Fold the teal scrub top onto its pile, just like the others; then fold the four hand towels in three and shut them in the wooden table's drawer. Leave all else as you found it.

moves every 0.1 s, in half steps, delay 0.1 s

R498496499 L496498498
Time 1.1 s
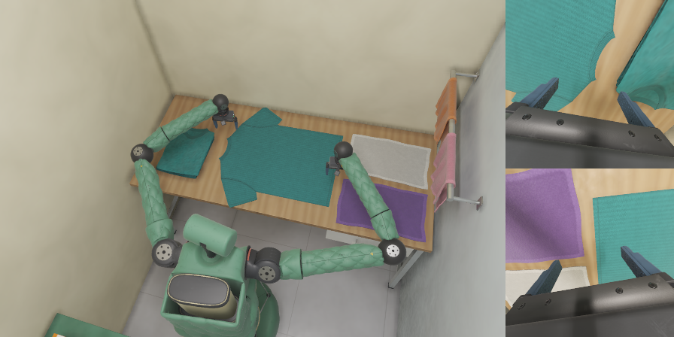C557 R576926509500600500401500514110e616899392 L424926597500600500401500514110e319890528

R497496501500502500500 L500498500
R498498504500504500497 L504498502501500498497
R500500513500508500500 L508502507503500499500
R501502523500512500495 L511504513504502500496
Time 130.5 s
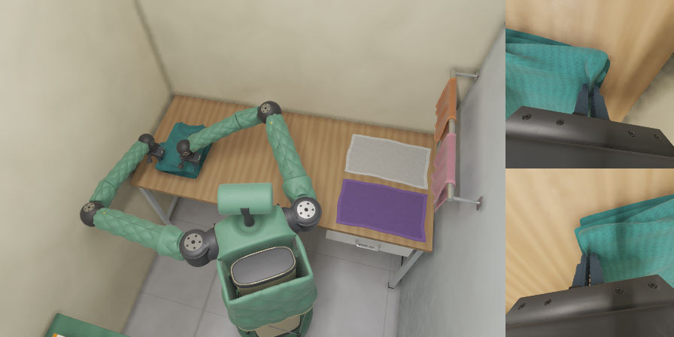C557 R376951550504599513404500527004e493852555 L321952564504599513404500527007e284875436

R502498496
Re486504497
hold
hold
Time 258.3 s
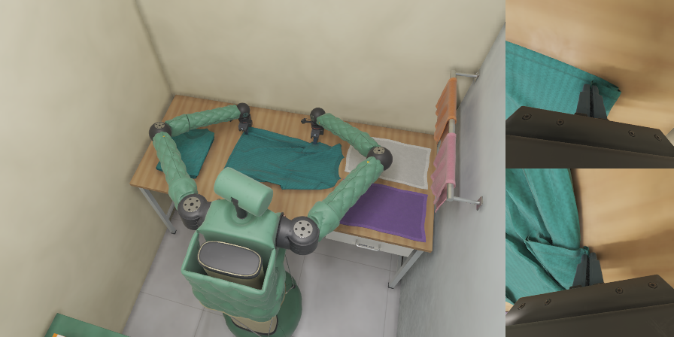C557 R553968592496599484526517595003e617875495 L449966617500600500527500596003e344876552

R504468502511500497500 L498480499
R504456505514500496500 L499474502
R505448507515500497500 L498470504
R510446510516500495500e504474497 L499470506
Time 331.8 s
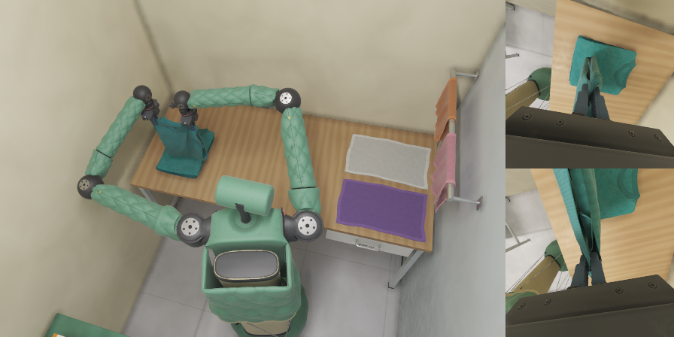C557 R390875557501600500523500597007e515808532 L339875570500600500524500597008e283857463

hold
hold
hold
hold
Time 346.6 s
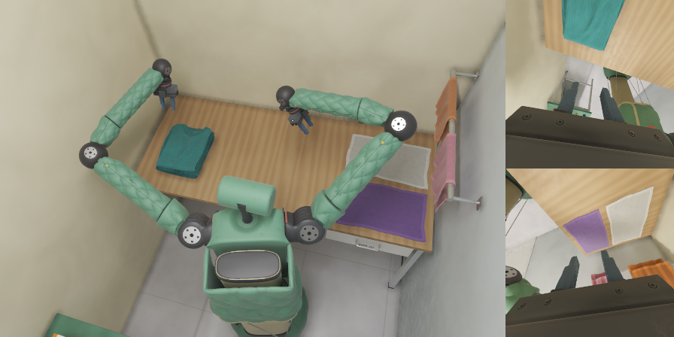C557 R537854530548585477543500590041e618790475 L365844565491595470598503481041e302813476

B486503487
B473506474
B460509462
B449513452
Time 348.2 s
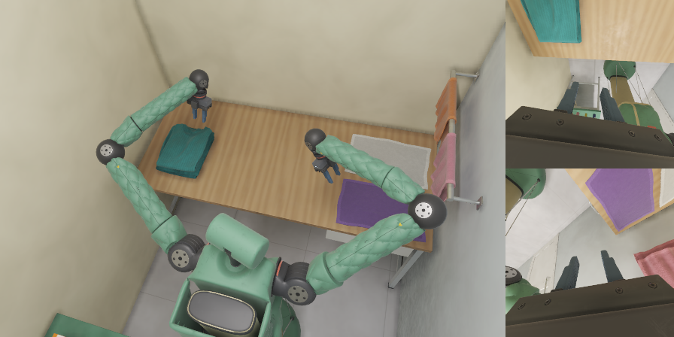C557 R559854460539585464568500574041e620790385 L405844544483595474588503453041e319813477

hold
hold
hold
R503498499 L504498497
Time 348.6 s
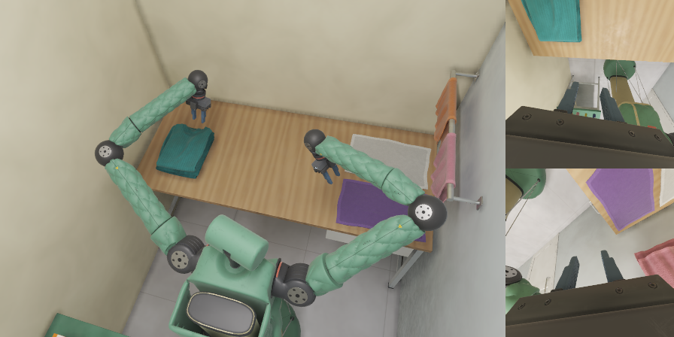C557 R559854461539585464568500574041e620790385 L405844545483595474588503453041e319813478

R501496498 L504498493500498500500
R499494497 L505498487502494501500
R500492500500498500500 L508502486502490501500
R502490505 L510506485503488499500
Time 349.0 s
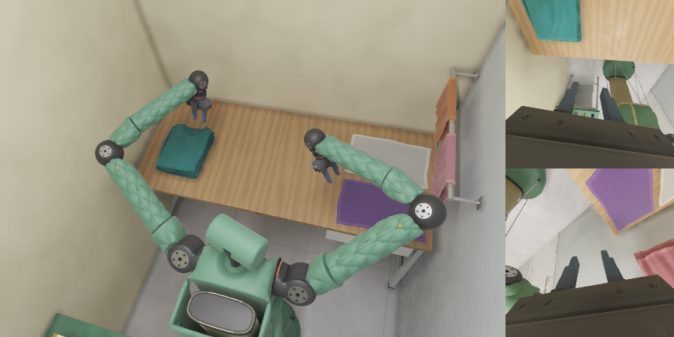C557 R559853461539585465567500574041e620789385 L406845543484595474590504457041e319814477

R501490510502498501500 L516510484503486499500
R500490513502498501500 L518512480502484501500
R500488513500496500500 L521512478502480501500
R500486516500496500500 L523514474503476499500e507496504
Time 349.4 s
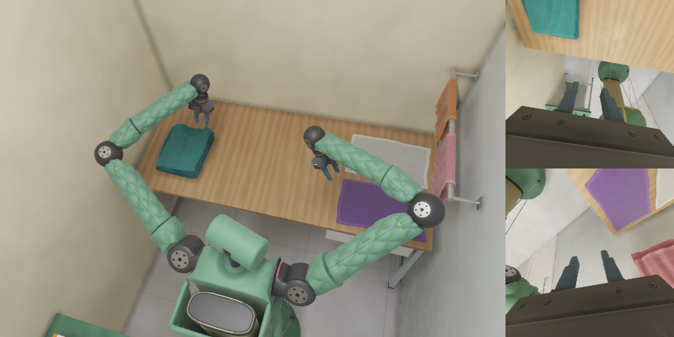C557 R559851464540585465566500575041e619789387 L409848540487596474595504468041e318814477

R499484518502496501500 L525518471504474500500
R500482521502496501500 L527520467504470500500
R501480523500496500500 L531524464504468500500
R500480525500494500500 L533526465504466500500e505498503
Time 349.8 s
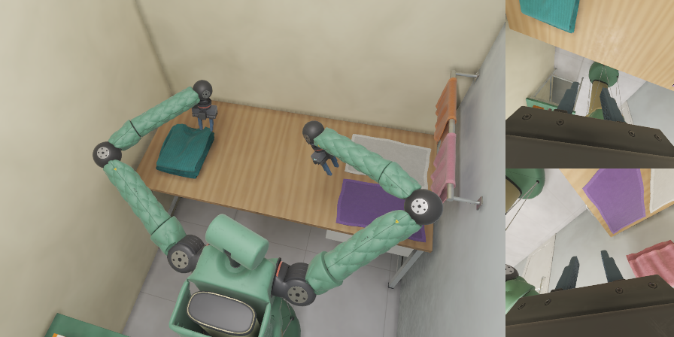C557 R558848469540585467564500577041e617788390 L415853534492596474599505490041e316814475

R499480527e483492527 L534526464504464500500e506494501
R500480525502496501500e481490526 L535524462504464500500
R498480524502494501500e472478521 L535526462504464500500
R497480526502494501500e464468519 L535528460504464500500
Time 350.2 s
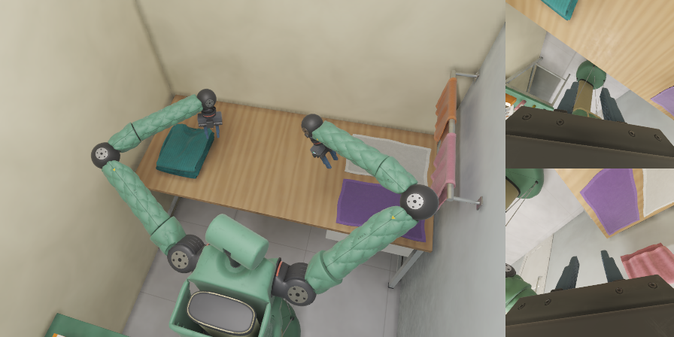C557 R558844477541586469560500580041e613784393 L424860526499597477598506521041e315813474

R497480526499494502500e469476524 L535528460504464500500
R499480527499494502500e477490529 L535528462504464500500
R502482526502494501500 L536528463504464500500
R501482528 L537528461506464501500
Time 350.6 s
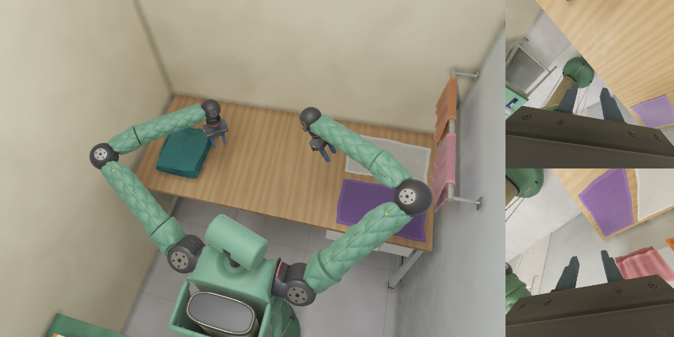C557 R557840483542586471557500582041e608780395 L431867518504598481588505547041e315812473

R500482525502496501500 L536526458506464501500
R498482524500494500500 L535526460504466500500e517488507
R497482526500494500500 L535528460504466500500e519484506
R497482526502494501500 L535528460504464500500e520484509
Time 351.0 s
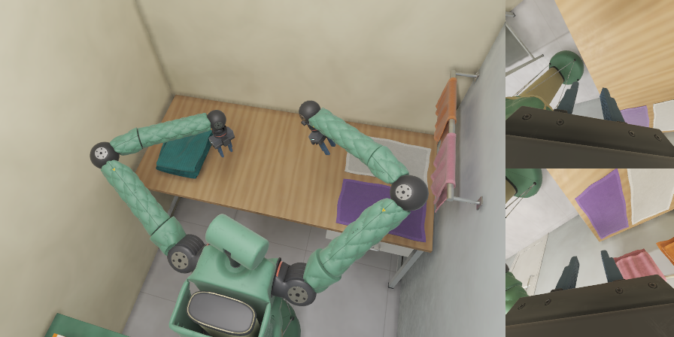C557 R556837489542586472554500584041e605779399 L438873511507599486575504566041e316810473

R499484527502494501500 L535530460504464500500e524484511
R499484527502494501500 L535530460503466499500e526484512
R497484526 L536530458503468499500
R497482526500496500500 L536528458501470498500
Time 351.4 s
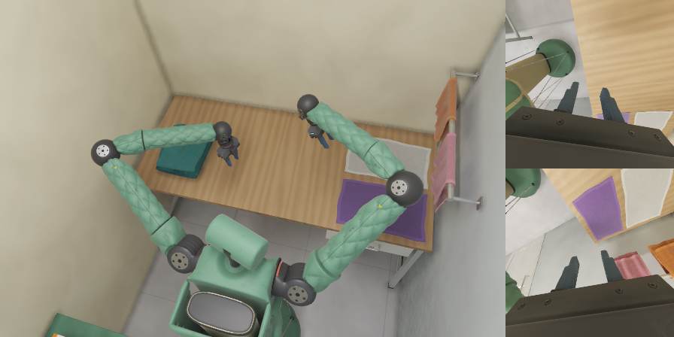C557 R555833495543587475551500586041e602779403 L446881503510599491555502583041e320806473

R497484526500494500500e480500532 L535530457499470497500
R497486526502494501500e470486525 L536530456499470497500e526510528
R497484526502494501500e460476519 L537530457501472498500e527516533
R498482524500494500500e464484524 L535530457502472496500e533502527
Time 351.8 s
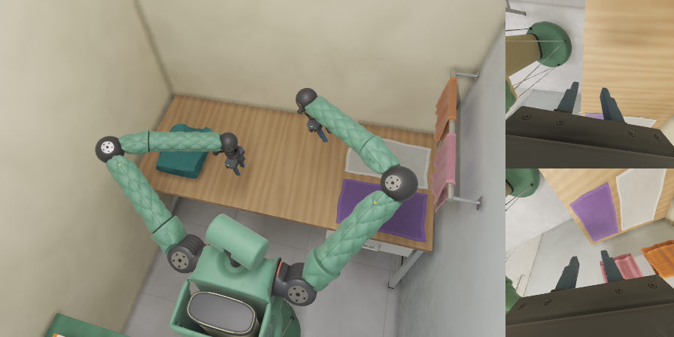C557 R554830503544587477547500588041e597775406 L455889493514599494533501594041e325806477

R497482526500494500500 L536530456500472496500e540488519
R497486526502496501500 L537530457499472497500
R499486527502496501500 L540532456499472497500
R499486527502494501500 L538532455501472498500
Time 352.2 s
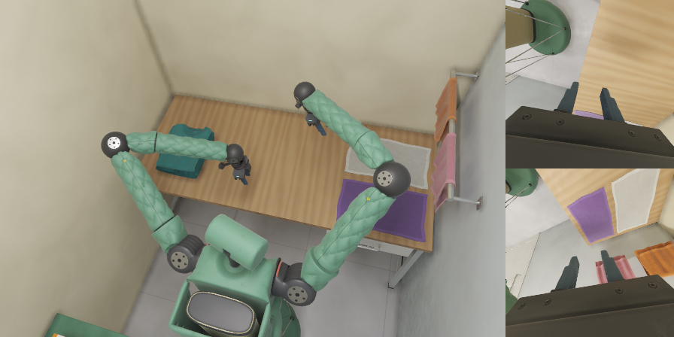C557 R553827509544587478544500590041e593774409 L463896484517598497512501599041e333801480

R497486526500494500500 L536532456502470496500e558474518
R495486525500494500500 L536532456500470496500e564472517
R494484524 L537530454499472497500
R495484527502496501500 L537532454499472497500
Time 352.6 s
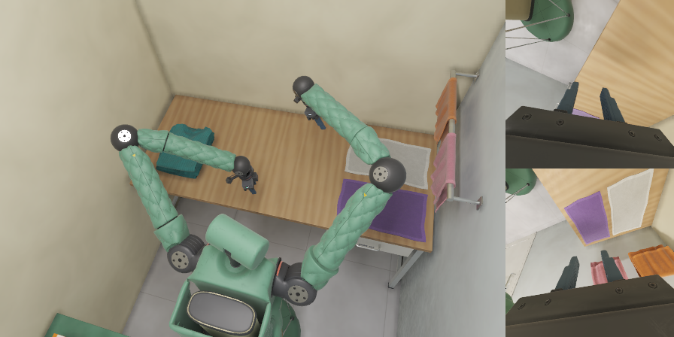C557 R552824515544587480540501592041e589774414 L471904475519598502490500600041e346794483

R497486526502494501500 L536532456502472496500
R497486526502494501500 L538532455502472496500e587474516
R495486527500494500500 L539532453499470497500e596474516
R495486527500494500500 L537534454499470497500e596480516
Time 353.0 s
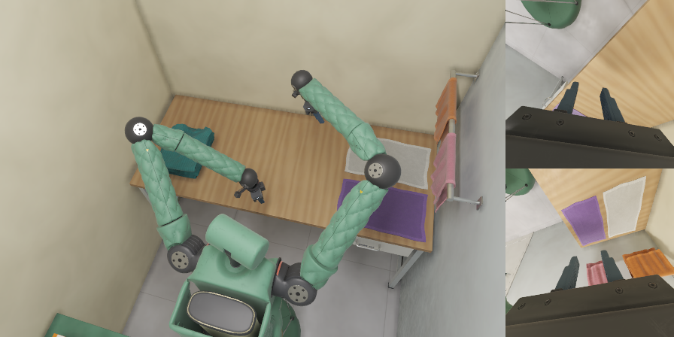C557 R551822521545588482537500593041e586775418 L478911467520598506471500596041e365786486

R495488527 L537534454500472496500e599488515
R493488526502496501500 L536534451500472496500
R493486526502494501500 L535534453499470497500
R494486524500494500500 L534534455501472498500
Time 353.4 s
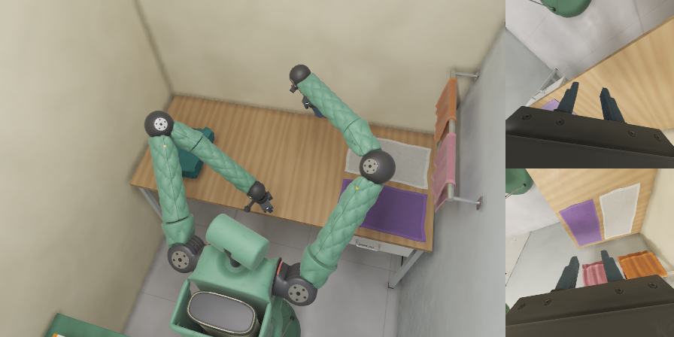C557 R550820528545588484533500595041e583775422 L487920456520597511449501586041e387783488

R494488524500494500500e473508533 L536532456501474498500
R492490523 L531528460499476497500
R491488520502496501500 L527526463500478496500
R493490517 L523522467502480496500e566522513
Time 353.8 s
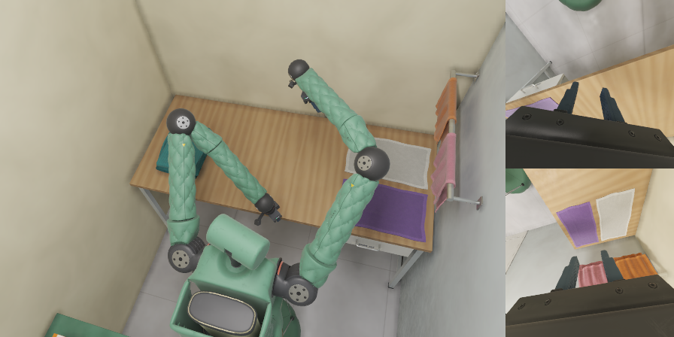C557 R549818534545588486530500596041e579775426 L494926448520597515435501576041e407786491

R494492515500496500500 L519520469501482498500e559520509
R493494512 L516516475499486497500e544522511
R492492510 L514516478499488497500
R493492508503498499500 L511512483500490500500
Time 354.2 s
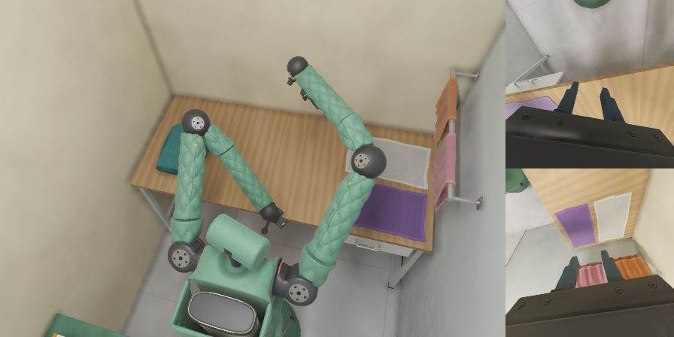C557 R548817537545588486528501596041e576776428 L498930444519597517427502568041e419789492

R494494506 L508508486500492500500
R496496503 L504504489501494498500
R496496500
R496496500 L499498497
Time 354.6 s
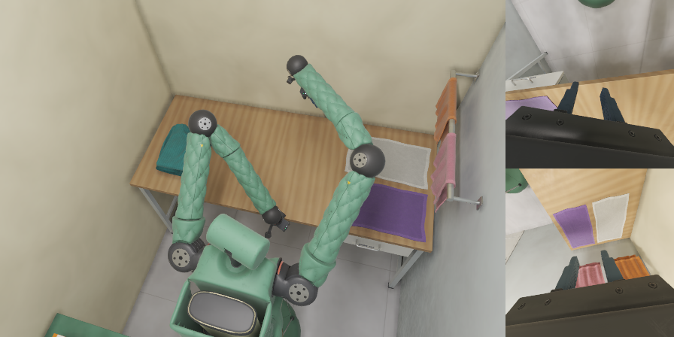C557 R548817538545588487527500596041e576776429 L500932442518597518425502566041e424791492

L499498497
hold
hold
hold
hold
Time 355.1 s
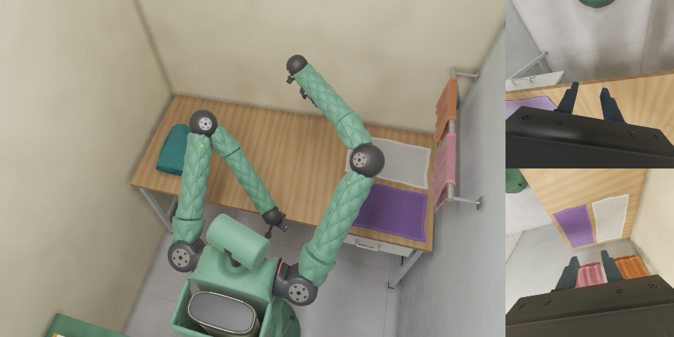C557 R548817538545588487527500596041e576776429 L500932442519597518425502566041e424791492

R495496497 L496498500
R493496496
hold
L496498498
hold
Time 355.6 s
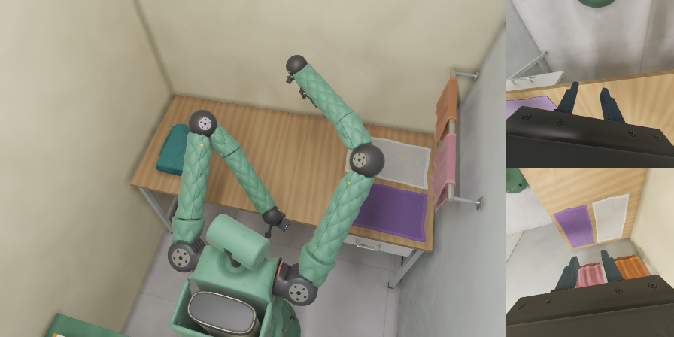C557 R547817538545588487527500596041e576776429 L499932442519597518425502566041e423791492

hold
B500501496
B500503486
R496496498 B500507472
B500511459
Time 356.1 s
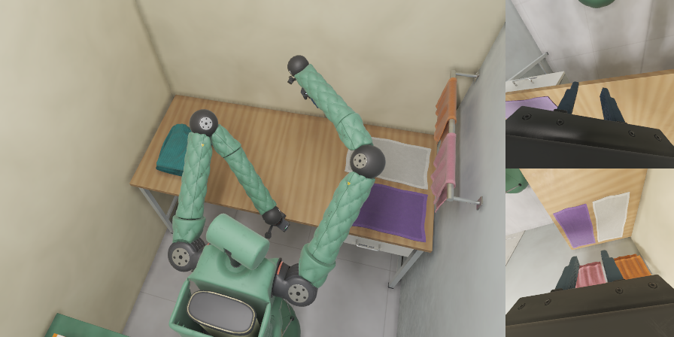C557 R554817534545588485532500595041e577776424 L502932440519597517428502569041e428791494

B501514447
B502517436
B501518431
B501518428
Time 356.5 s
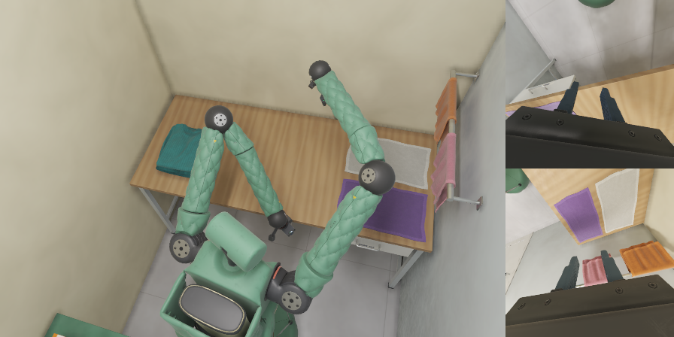C557 R579817515541588478548500588041e582776403 L511932433522597514441502581041e448791499

B502518428
B502518432
B501516438
B501513448
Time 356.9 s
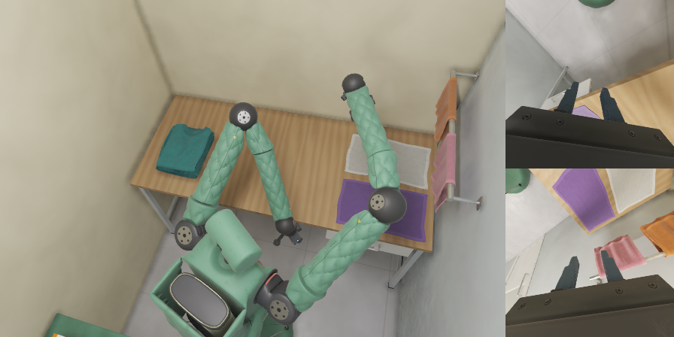C557 R601817492536588471563500577041e583776378 L519932423524597510457502590041e471791500

B500510460
B500506475
hold
hold
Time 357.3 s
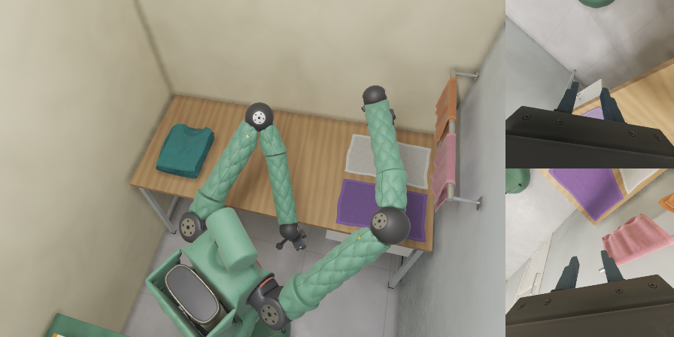C557 R611816477533588467571500570041e582776368 L523932417525597507467502594041e481791498

hold
R496500495 L496496503 B500500500
R496506491502498501500 L497494505500498500500
R494514485504496500500 L500492512500494500500
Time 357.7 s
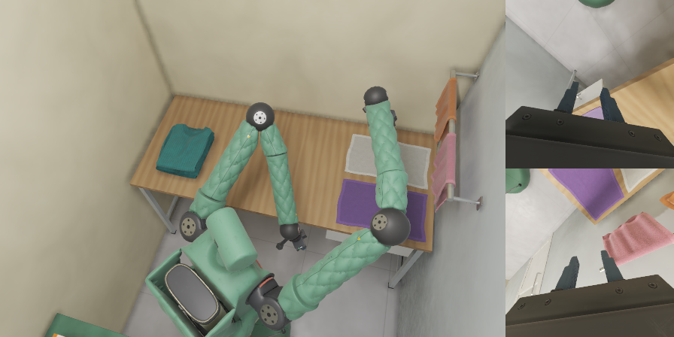C557 R611818476533589468571500571041e583776367 L523931418525597507466502594041e480791499

R495524479504496500500 L502490517499492502500
R495534472506494501500 L503486524499490502500
R495544468508492502497 L505484532497486501500
R494554460511490501500 L506482540497482501500
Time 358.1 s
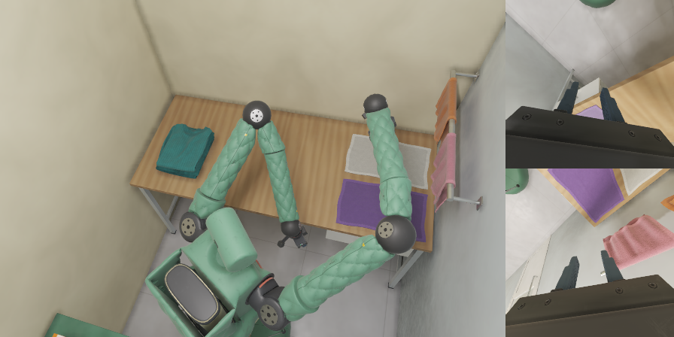C557 R611825471534590473567497574041e589778358 L524929423524597508459503591041e474789503

R494564456512488502500e540528444 L506480544498480504500e454494530
R494572449514488503500e542534436 L509476550498478504500e450492529
R492576448514486503500e544540433 L510474553496478503500e448496533
R494580449514486503500e544548435 L509476555496478503500
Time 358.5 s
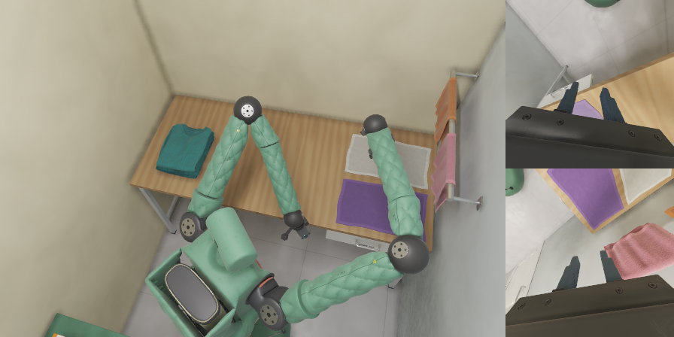C557 R611841460535593486560490579038e597784341 L526924434520598509445504583041e464787508

R493580451514486503500e544552435 L509476558498476504500
R493582451514486503500e542556436 L509478558498476504500
R495580451514486503497e537556436 L508478557496476503500
R494582453514486503500e535560440 L508482557496476503500
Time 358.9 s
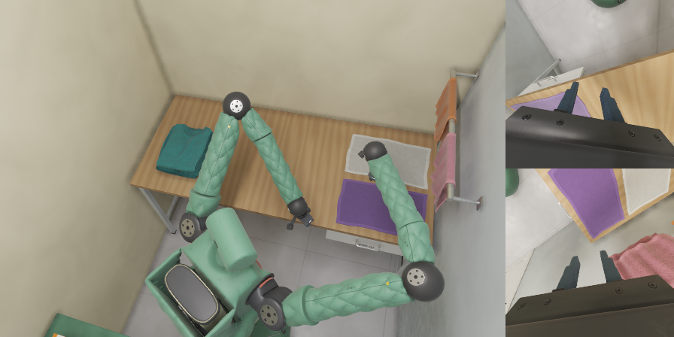C557 R611860449533594499552482584038e605794324 L528920447516598509431504572041e453786513

R492580457514486503500e533562440 L509482555498476504500
R493580459514486503500e531564444 L510484553498476504500
R494580460514486503500e528566445 L508488552496476503500
R493582462514486503500e524566447 L508490557496478503500
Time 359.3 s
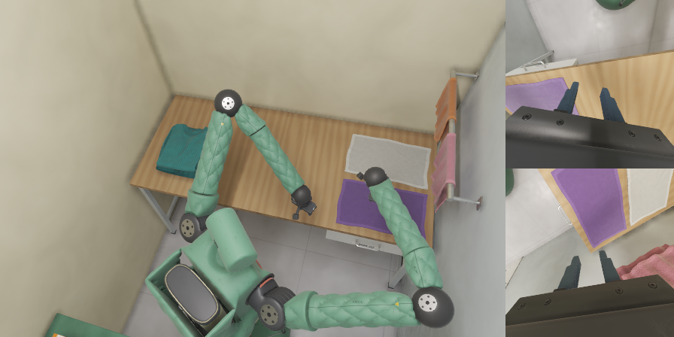C557 R610878440530594513543474587035e611807309 L531917458512599509419504558041e445787517

R493580467515488501500e521566450 L507492554498482504500e476542539
R493578467513490500500e521570452 L508492552499486502500e475558550
R493582467513492500500e525594450 L507494554497490501500e476552544
R495582468514494499500e522594448 L509494555496492503500
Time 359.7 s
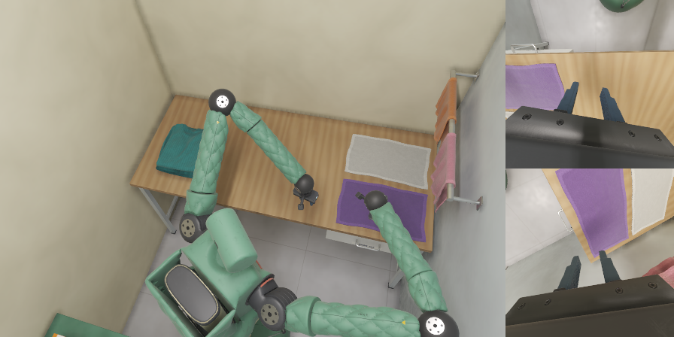C557 R609896433528593525536465587035e615823296 L533916470509599508413504549041e437795526

R496582466514494499500e513580452 L508494552498492504500
R495578468514494499500e505564457 L507492549499492502500e484542530
R494582469516492500500e501564457 L508494552497492501500e480562541
R492582473516492500500e500562459 L507496554496492503500e484554534
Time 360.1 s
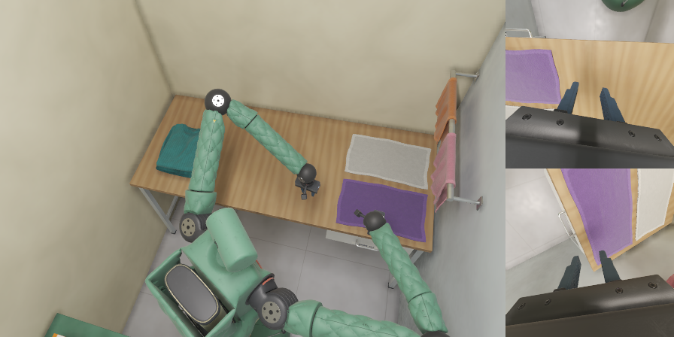C557 R609915426527589537532455584035e616839284 L535915481507600507410503543041e431803532

R495582472514494499500 L507494554496492503500e492532519
R495582472514494499500 L506496551496492503500e496520511
R497580473514494499500 L509494550499494502500
R495582472514492499500 L509494550499494502500
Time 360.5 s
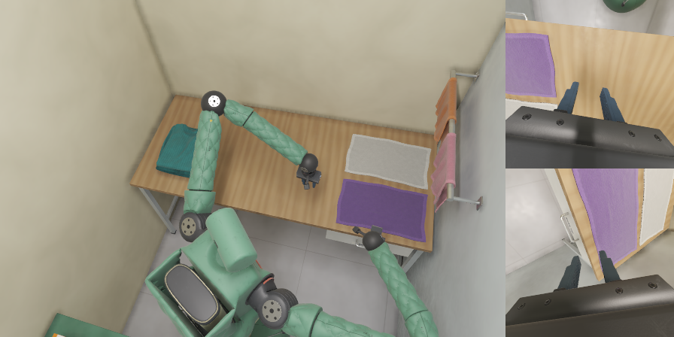C557 R609931421525585547528447580035e615852274 L536915492504600504408502538041e427807535

R494582474514492499500 L507496549496492503500
R495580479514494499500e495540479 L506498551496492503500
R494580481513494500500e496538486 L506498551497492501500
R494576481513494500500e497536489 L505496549499492502500e501534514
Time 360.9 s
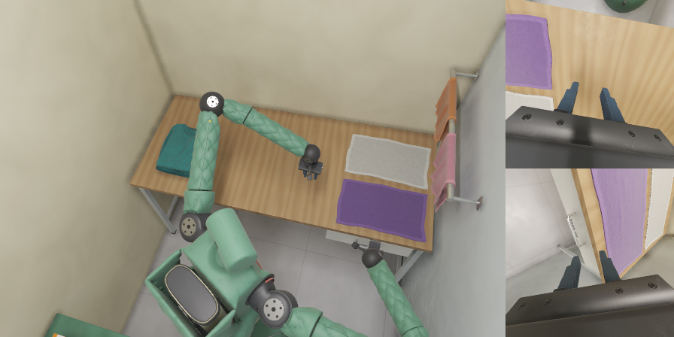C557 R608949416523579557524439575035e612862267 L539914503502600502406501533041e425811537

R495568484513494500500 L505496541499494502500e502548522
R496560486512494500500e498536495 L504496539499494502500e504540518
R495552488510494499500e497540496 L503498531497496501500e510522508
R496540491507496499500e497538496 L503498524497496501500e511514504
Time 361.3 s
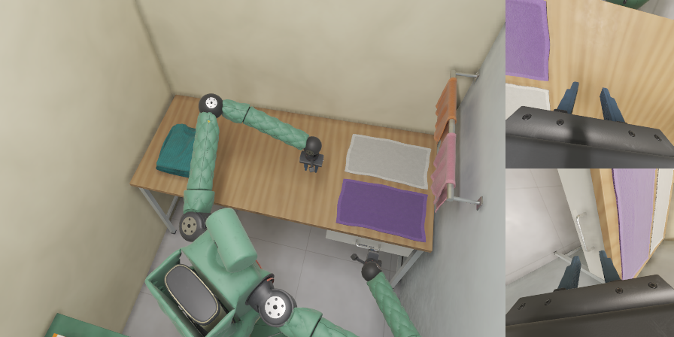C557 R608965413520574565521432571035e611870263 L540914512501600501404500529041e423817540

R498528495505498498500e500530500 L501496519
R497518496e501526503 L500496513
R496510498503500499500 L498498508
hold
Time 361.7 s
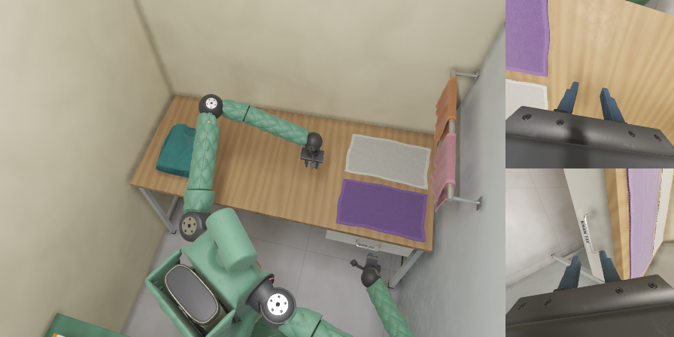C557 R608971411519571568519430569035e609876261 L541914516500600500404500527041e423818540

R497498501
hold
hold
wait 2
R498496499
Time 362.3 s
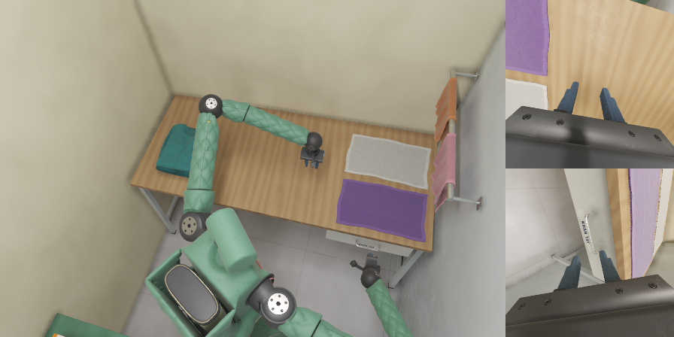C557 R608971411519571568519429568035e609876261 L541914516500600500404500527041e423818540

R500496500
hold
hold
hold
R496502507
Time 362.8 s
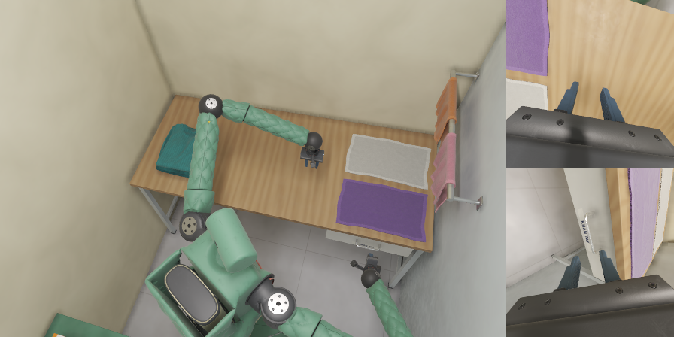C557 R608971411519571568519429568035e609876261 L541914516500600500404500527041e423818540

R496510516500500500497
R498522529e523522542
R500530537500500500497e525530550
R500534541
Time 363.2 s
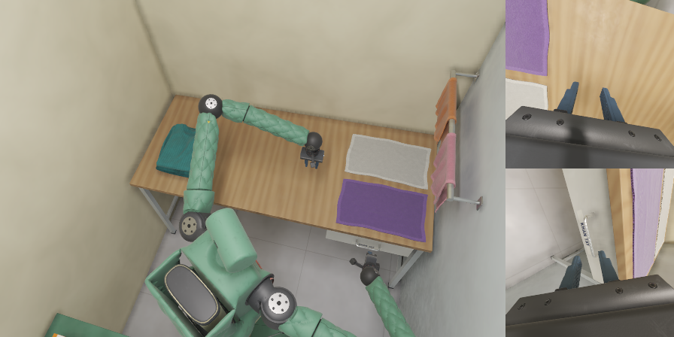C557 R608977418519571568520429568031e613880268 L541914516500600500404500527041e423818540

R502532542
R501532539e521534553
R502532538e515544547 L496496500500498500500
R503532536
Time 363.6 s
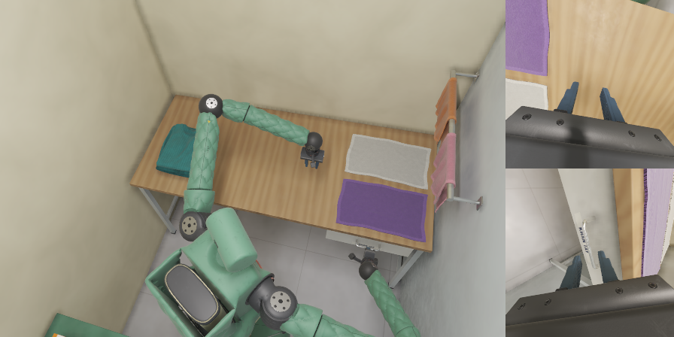C557 R609984426519571568520429568031e616887277 L541914516500600500404500527041e423818540

R504530534501500498497e512540545 L498496499500500500500
R506530531e508540539
R507528529e508534539
R506520522e508522532
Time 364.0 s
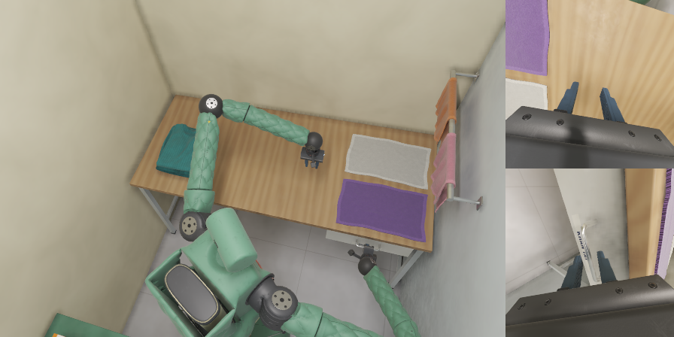C557 R611992434519571568519429568028e618894285 L541914516500600500404500527041e423818540

R502510513e506514526
R500504504e505508516 L496498500
Re504504514
hold
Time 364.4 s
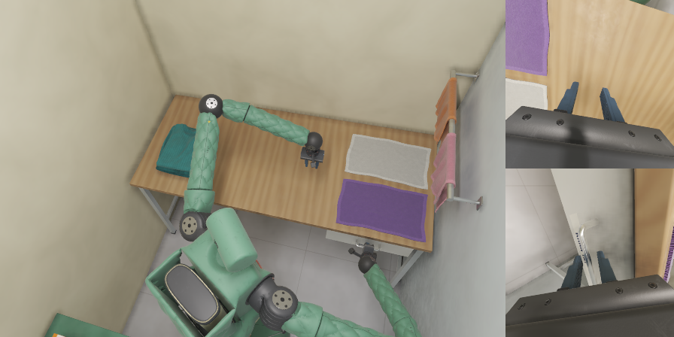C557 R611993435519570568519429568028e618896287 L541914516500600500404500527041e423818540

hold
R497498501500500500472
hold
R498496499
hold
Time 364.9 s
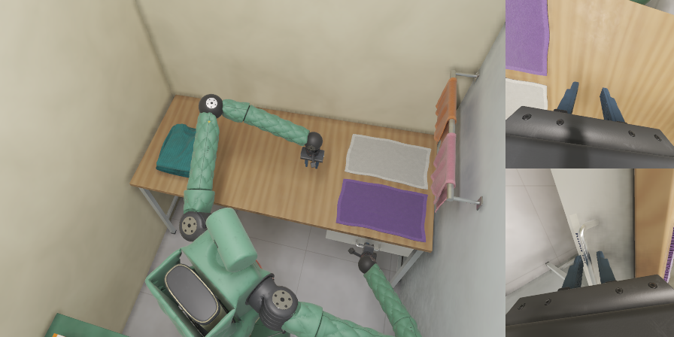C557 R611994435519571568519429568010e618896287 L541914516500600500404500527041e423818540

hold
R498494499500500500500
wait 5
R496494498
R496494495e500506504
R495494493e496512498
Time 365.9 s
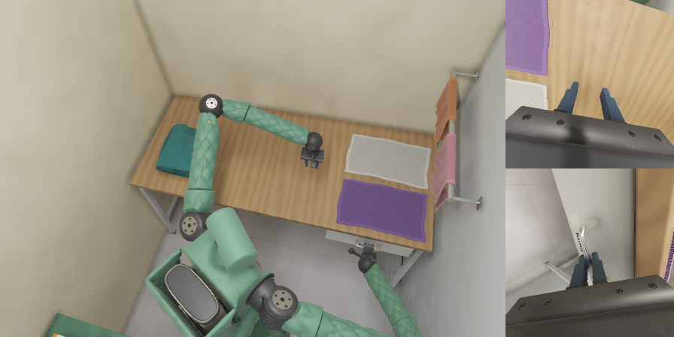C557 R611994435519571568519429568010e618896287 L541914516500600500404500527041e423818540

R495494488e495512493
R493494485e494510490
R492494477e494506490
R489494471
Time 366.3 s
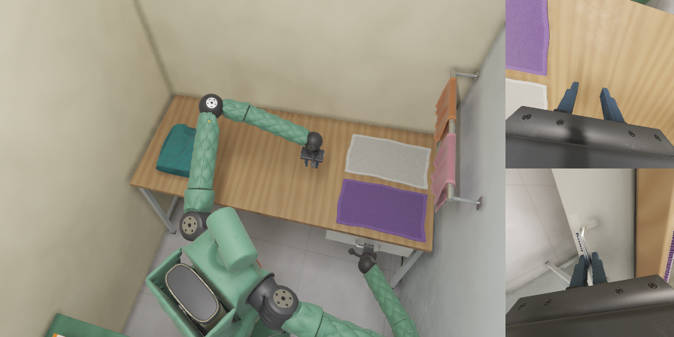C557 R611994434519570568518429568010e617898284 L541914516500600500404500527041e422817540

R488494468
R488494468
R488494468
R487494466
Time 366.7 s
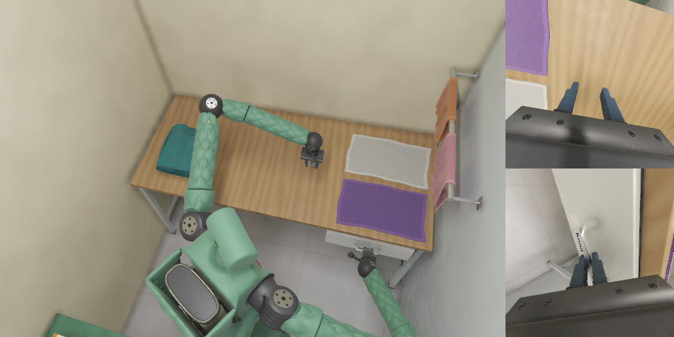C557 R609994428519570568518429568010e615897279 L541914516500600500404500527041e423817540

R486494463
R487494461
R486494458
R485494457e483502468
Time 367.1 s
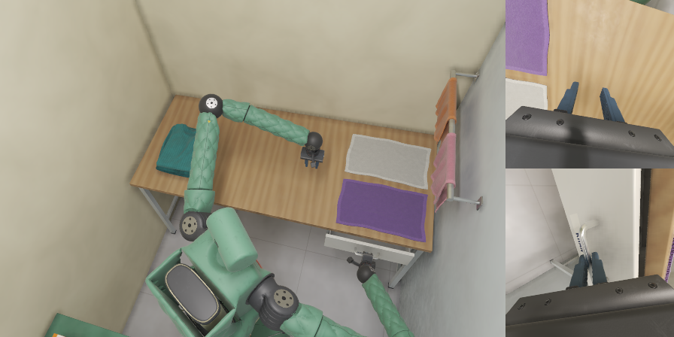C557 R607994422519570569518429568010e613896273 L541914516500600500404500527041e423818540

R484494455e482500465
R484494450
R482494449
R481494447e478494461
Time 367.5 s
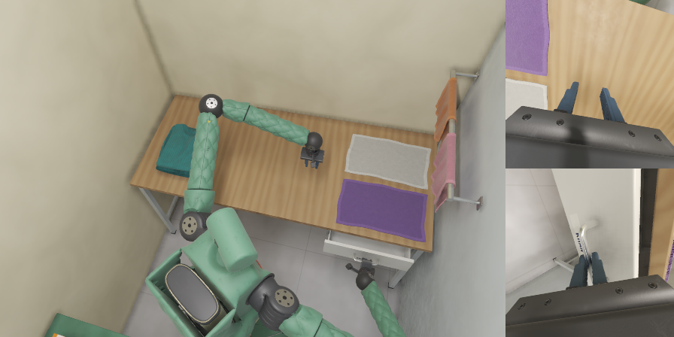C557 R605994413519570569518429568010e609895265 L541914516500600500404500527041e423818540

R481494447e473502458
R481494447e469506456
R482494449e472502460
R483494452e475498463
